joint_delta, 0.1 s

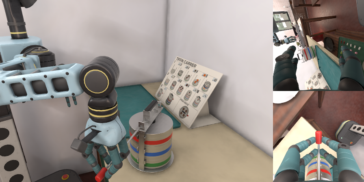R joints 87 139 -80 98 -87 98 23, 92 -654 193, -1 0 -100, -46 89 1, 11, tips 19 -13 131, 19 14 131, -19 9 131, -19 -8 131. L joints -25 7 -10 141 69 -100 -78, 217 5 107, -20 -88 -42, 27 36 -89, 112, tips 19 66 131, 19 -66 131, -19 -66 131, -19 66 131. Torso joints 639. Base. Camera -61 -971 523, 56 74 -38, 79 -61 -1

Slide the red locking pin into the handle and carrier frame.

R499499496509497494509489t500506498i500488495m500491496r500508497 Lm500500500
